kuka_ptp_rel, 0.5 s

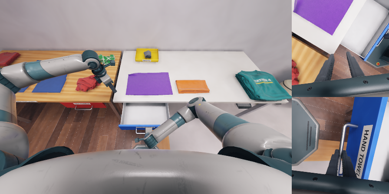R joints 47 12 -128 109 11 -80 37, 312 -6 695, 36 9 -93, 93 -1 36, 12. L joints 74 51 -86 118 75 -80 16, 546 235 1013, 8 -11 -99, -77 -64 0, 40. Torso joints 855. Base. Head 0 57. Camera 127 3 1566, 54 0 -84, 0 -100 0

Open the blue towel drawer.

R: PTP_REL {A1 -2.49, A2 0.76, A3 1.46, A4 0.58, A5 -1.72, A6 -1.70, A7 -1.43}
R: GRIP(0.0)
L: PTP_REL {A1 -0.05, A2 -0.01, A3 -0.02, A4 -0.04, A5 -0.04, A6 0.05, A7 -0.03}
